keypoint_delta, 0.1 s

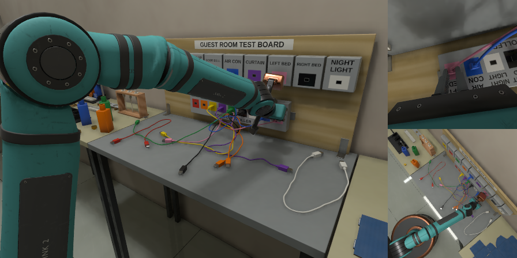R 293 333 847, 51 55 66, -79 0 61, 16. Camera 446, -2 39 92, 100 5 0

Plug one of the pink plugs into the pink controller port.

R505500507489498511514498492
